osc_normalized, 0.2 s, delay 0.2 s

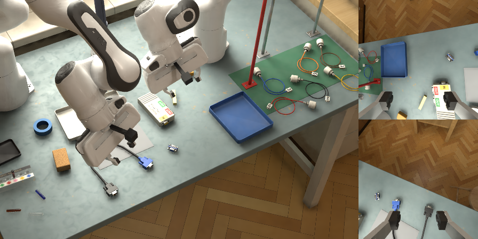R 550 -97 188, 44 39 -81, 57 -82 -9, 56. L 365 153 184, 38 33 -87, 15 -95 -29, 80. Camera 1518 -353 1492, -60 26 -76, 35 94 4

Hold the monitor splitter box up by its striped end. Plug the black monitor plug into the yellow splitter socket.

[-0.029, -0.030, -0.119, -0.025, 0.021, -0.076, -0.40, -0.206, -0.133, -0.160, -0.009, -0.119, 0.029, -1.00]
